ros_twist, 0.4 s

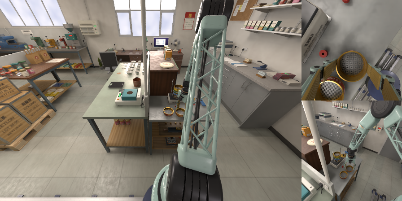R 418 -583 43, 0 0 -100, -97 26 0, 106. Base. Camera 46 154 804, 59 -50 -63, -65 -76 0

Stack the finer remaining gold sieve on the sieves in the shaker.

twist: {linear: {x: 0.012, y: -0.009, z: 0.175}, angular: {x: 0.00, y: 0.00, z: 0.00}}
gripper: {position: 0.094}
cmd_vel: {linear: {x: 0.000, y: 0.000}, angular: {z: 0.000}}
